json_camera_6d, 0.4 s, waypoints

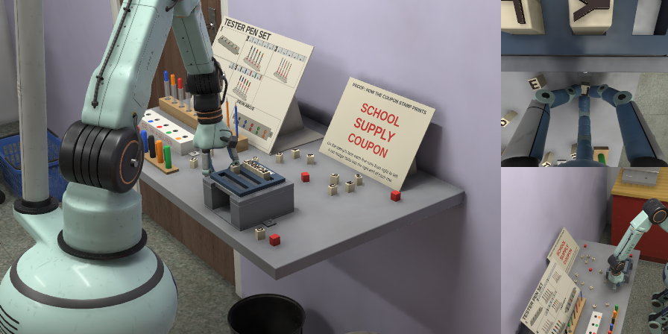R -76 33 1906, 11 94 32, -99 13 -3, 7, tips 0 -13 146, 10 9 146, -6 3 143. Base. Camera 868, -4 -90 -43
{"arm": {"position": [-0.076, 0.033, 1.906], "rotation": [0.074, 0.310, -0.948, -0.991, 0.131, -0.034], "gripper": 0.007, "thumb": [0.000, -0.013, 0.146], "index": [0.010, 0.009, 0.146], "middle": [-0.006, 0.003, 0.143]}, "base": [0.000, 0.000, 0.000]}

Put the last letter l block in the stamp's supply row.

{"arm": {"position": [-0.093, 0.021, 1.913], "rotation": [-0.227, 0.310, -0.923, -0.971, 0.001, 0.239], "gripper": 0.000, "thumb": [0.000, -0.005, 0.142], "index": [0.002, -0.002, 0.140], "middle": [-0.003, 0.002, 0.142]}, "base": [0.000, 0.000, 0.000]}
